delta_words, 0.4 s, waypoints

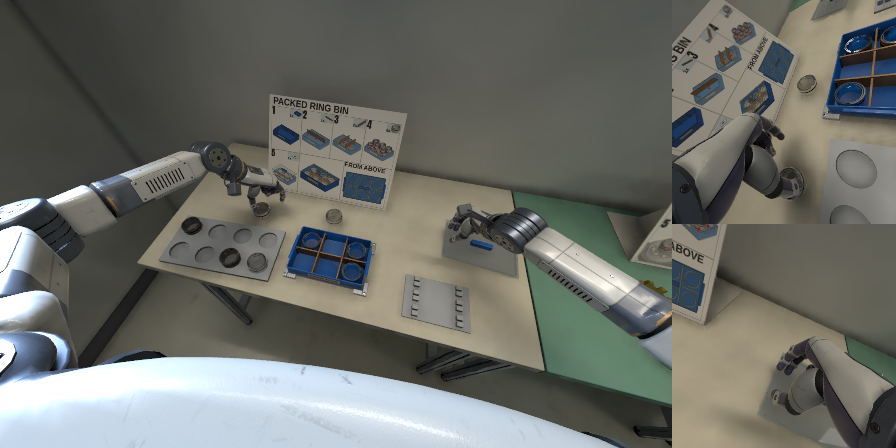R 334 603 403, -24 97 8, 33 0 94, 29, tips 15 25 125, 23 69 126, 6 69 125, -10 40 66, -21 39 59. L -201 588 501, -5 100 -3, -86 -6 -50, 44, tips 15 -6 124, 15 -87 125, 6 -43 75, -10 -41 66, -22 -39 60. Base. Head 9 54. Camera 671, 0 81 58, 100 0 0

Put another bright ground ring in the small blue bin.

R open 1t500500500i500500500m500500500r500500500l500500499 L left 41 down 18 away 21 tipnear 1 tipleft 1 close 1t500500500i500500500m500500500r500500500l500500500 B500500500 E500500
